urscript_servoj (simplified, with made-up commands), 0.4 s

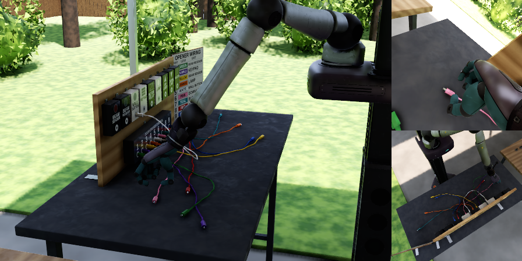R joints -51 78 -18 74 -17 -7 60, 555 408 47, -4 17 -98, 97 24 0, 21, tips 17 22 106, 17 72 108, 6 43 74, -10 40 66, -22 39 60. Torso joints 902. Base. Camera 82 1642 645, 26 -92 -31, -96 -27 0
servoj([-0.8985, 1.3565, -0.3165, 1.2926, -0.2913, -0.1200, 1.0435])
rq_move(201)
set_thumb([0.017, 0.022, 0.106])
set_index([0.017, 0.072, 0.108])
set_middle([0.006, 0.043, 0.074])
set_ring([-0.010, 0.040, 0.066])
set_little([-0.022, 0.039, 0.060])
set_torso([0.902])
set_base([0.000, 0.000, 0.0000])

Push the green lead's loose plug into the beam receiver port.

servoj([-1.2045, 1.3433, -0.5156, 1.4566, -0.0163, -0.1135, 1.2630])
rq_move(219)
set_thumb([0.018, 0.026, 0.106])
set_index([0.017, 0.065, 0.108])
set_ring([-0.010, 0.040, 0.065])
set_little([-0.021, 0.039, 0.059])
set_base([0.000, 0.000, 0.0001])
